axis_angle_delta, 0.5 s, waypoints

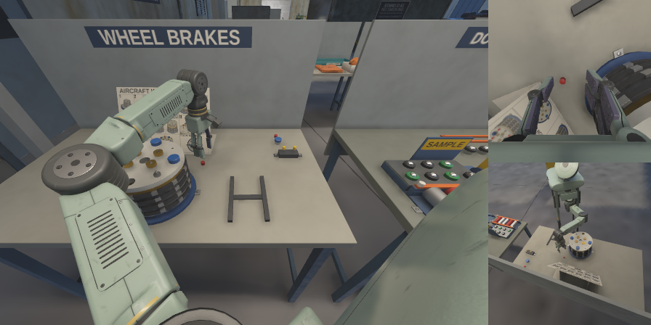R 776 -234 111, 0 0 -100, -52 86 0, 56. Base. Head -34 40. Camera 226 -47 510, 63 -43 -64, -56 -83 0

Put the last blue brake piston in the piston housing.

position: 0.0 -0.1 0.0; rotation: 1.00 0.00 0.01 0.1
base: -0.1 -5.4 0.0
head: 0.1 0.0
